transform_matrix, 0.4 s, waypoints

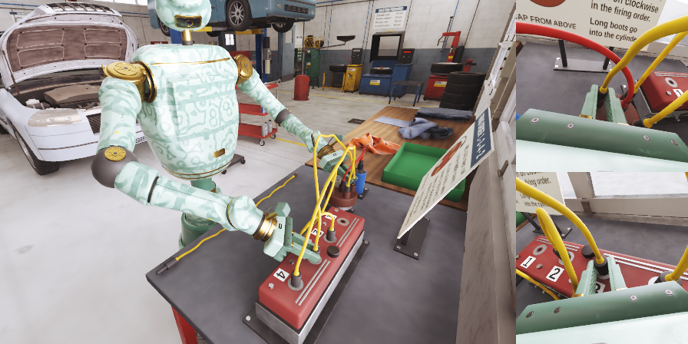R 642 -163 135, 76 43 -48, 50 -86 2, 20. L 590 234 145, 87 -22 -44, -24 -97 0, 15. Base. Camera 819 -580 588, -57 68 -46, 78 63 -2
right matrix: 0.410 0.502 0.762 0.642 0.254 -0.865 0.433 -0.163 0.876 0.015 -0.482 0.135; gripper: 0.020
left matrix: 0.426 -0.240 0.872 0.590 -0.102 -0.971 -0.217 0.234 0.899 0.003 -0.438 0.145; gripper: 0.015
base: 0.000 0.000 0.000

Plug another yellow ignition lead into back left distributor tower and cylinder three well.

right matrix: 0.424 0.503 0.754 0.641 0.261 -0.864 0.430 -0.163 0.867 0.014 -0.497 0.133; gripper: 0.000
left matrix: 0.448 -0.242 0.861 0.591 -0.108 -0.970 -0.216 0.234 0.887 0.004 -0.461 0.138; gripper: 0.000
